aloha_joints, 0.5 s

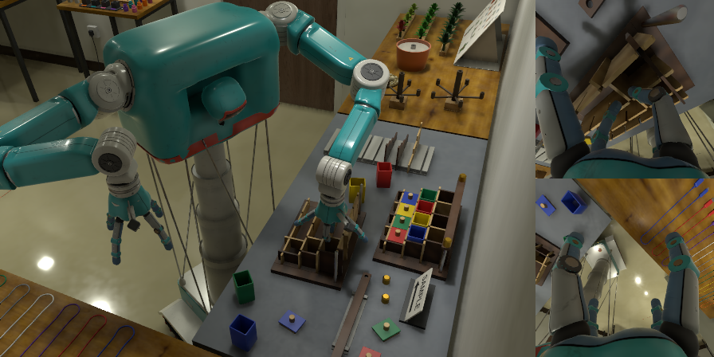R joints 34 86 -23 128 -85 98 26, 328 -384 330, -1 -1 -100, -91 -41 1, 126, tips 0 -73 123, 72 0 123, 0 72 123, -72 0 123. L joints 71 24 -87 79 -101 72 9, 441 73 101, -5 1 -100, 48 -88 -3, 18, tips 0 16 124, 95 0 110, 0 -16 123, -92 0 112. Torso joints 530. Base. Camera 1079 -621 1045, -62 48 -62, 65 76 -5
[1.248, 0.423, -1.524, 1.386, -1.759, 1.257, 0.162, 0.14, 0.000, 0.016, 0.124, 0.095, 0.000, 0.110, 0.000, -0.016, 0.123, -0.092, 0.000, 0.112, 0.600, 1.504, -0.400, 2.235, -1.476, 1.718, 0.446, 1.00, 0.000, -0.073, 0.123, 0.072, 0.000, 0.123, 0.000, 0.072, 0.123, -0.072, 0.000, 0.123, 0.530, 0.000, 0.000, 0.000]

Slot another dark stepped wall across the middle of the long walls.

[1.273, 0.685, -1.526, 1.713, -1.750, 1.281, -0.005, 0.15, 0.000, 0.016, 0.124, 0.096, 0.000, 0.108, 0.000, -0.016, 0.124, -0.096, 0.000, 0.108, 0.599, 1.505, -0.400, 2.236, -1.476, 1.718, 0.446, 1.00, 0.000, -0.073, 0.123, 0.072, 0.000, 0.123, 0.000, 0.072, 0.123, -0.072, 0.000, 0.123, 0.530, 0.000, 0.000, 0.000]
